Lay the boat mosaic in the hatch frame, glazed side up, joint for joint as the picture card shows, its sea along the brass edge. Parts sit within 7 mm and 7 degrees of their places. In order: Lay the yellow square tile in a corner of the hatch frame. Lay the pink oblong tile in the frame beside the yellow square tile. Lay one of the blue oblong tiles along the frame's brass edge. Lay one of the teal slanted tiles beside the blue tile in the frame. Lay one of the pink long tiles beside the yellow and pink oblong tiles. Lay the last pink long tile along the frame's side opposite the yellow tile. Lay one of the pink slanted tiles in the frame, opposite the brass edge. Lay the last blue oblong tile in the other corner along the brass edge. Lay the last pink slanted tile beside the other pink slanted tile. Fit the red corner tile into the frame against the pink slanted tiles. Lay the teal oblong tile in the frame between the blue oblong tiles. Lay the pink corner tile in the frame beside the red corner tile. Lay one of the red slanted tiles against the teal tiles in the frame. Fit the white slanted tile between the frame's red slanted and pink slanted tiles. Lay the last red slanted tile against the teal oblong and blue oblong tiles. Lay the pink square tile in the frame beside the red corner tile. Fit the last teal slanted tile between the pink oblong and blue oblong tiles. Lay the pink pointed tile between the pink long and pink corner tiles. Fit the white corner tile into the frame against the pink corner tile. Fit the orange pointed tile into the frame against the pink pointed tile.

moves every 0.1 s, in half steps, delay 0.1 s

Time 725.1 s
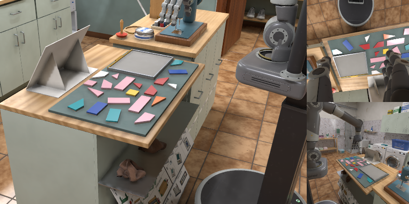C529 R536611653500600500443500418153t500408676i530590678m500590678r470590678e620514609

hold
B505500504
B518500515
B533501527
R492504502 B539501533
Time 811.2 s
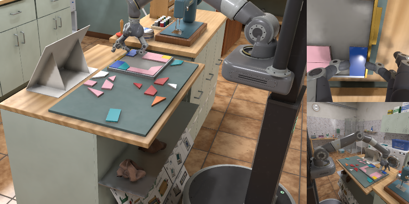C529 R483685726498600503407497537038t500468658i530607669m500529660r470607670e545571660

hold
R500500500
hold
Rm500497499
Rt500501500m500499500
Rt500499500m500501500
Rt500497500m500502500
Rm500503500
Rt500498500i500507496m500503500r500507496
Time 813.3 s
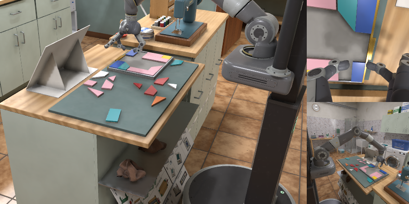C529 R478676708497600503405496531043t500466658i530622659m500532661r470624657e546561650

R476498403499490498500e491478444
R475498401499490498500i500503497e489482445
R475500401500490500500e494482450
R476500403498490501500e495484453
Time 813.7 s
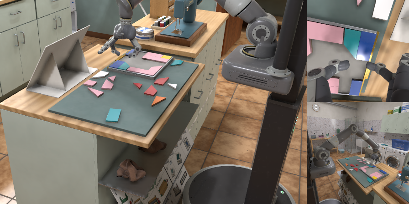C529 R472676686497600502403496523043t500466658i530623659m500532661r470624657e544555639

R476500405498490501500
R476500403500490500500
R476500400500488500500
R476500400497488499500
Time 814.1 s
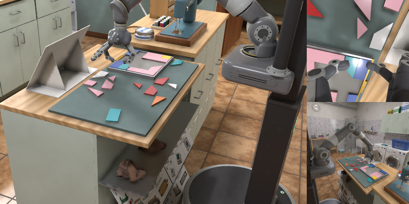C529 R467676665496600502401496516043t500466658i530622659m500532661r470624657e543552628

R476502403497490499500
R474504404500492500500
R476508403500490500500
R480516412498490501500
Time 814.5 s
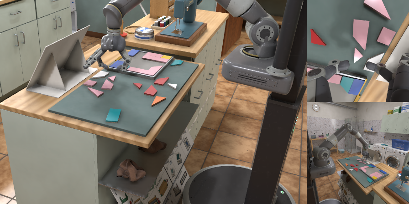C529 R461677643496600501400496508043t500466658i530622659m500532661r470624657e542551618

R482522426498492501500
R487524444500494500500
R491524462500496500500
R496516482
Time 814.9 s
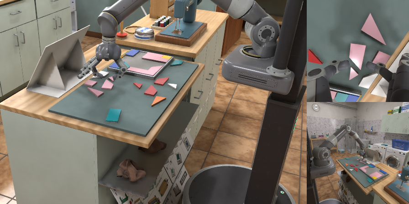C529 R458682628496600501400496502043t500466658i530622659m500532661r470624657e540554611

R498504496
hold
hold
R505506497500512500500
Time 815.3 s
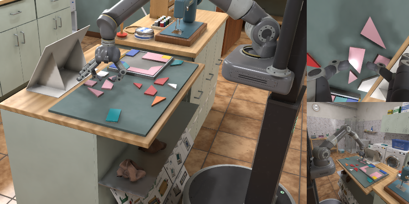C529 R458683626496600500400496502043t500466658i530622659m500532661r470624657e539556610

R511512495500522500500
R509516496500516500500
R504516498
R501516502
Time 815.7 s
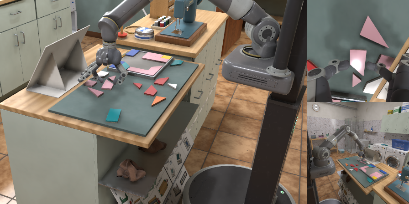C529 R459686625496600501401496513043t500466658i530622659m500532661r470625657e539556609

R500514500
hold
R500502500
hold
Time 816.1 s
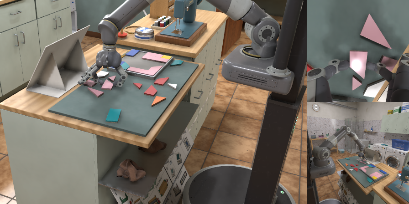C529 R459688625496600501401496513043t500466658i530622659m500532661r470625657e538558609

hold
Rt500506500i500502498m500494500
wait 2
Rt500501499i500502498m500497498r500499501
Ri500499500m500497498r500494505
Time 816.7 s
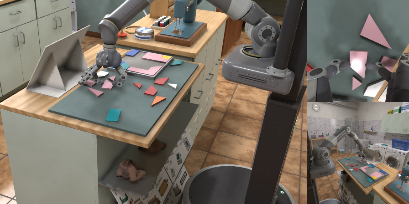C529 R459688625496600501401496513038t500468659i530622660m500530661r470625657e538557609

Ri500498502r500493506
Ri500498502r500492506
Rt500502499r500493505
Ri500499500r500493505
